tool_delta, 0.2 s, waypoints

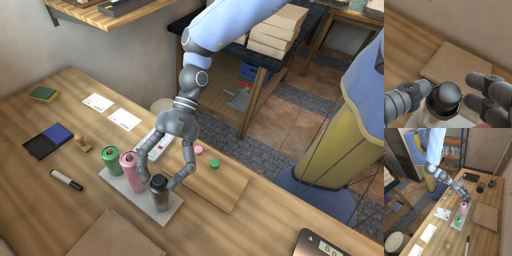R -63 488 249, -30 60 -74, -95 -22 21, 43, tips 0 -34 176, 15 32 178, -15 33 178. Base. Camera 1572, 3 76 65, 100 -4 0

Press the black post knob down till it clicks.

R515503488500500500501t500500500i500500500m500501500 B500500500
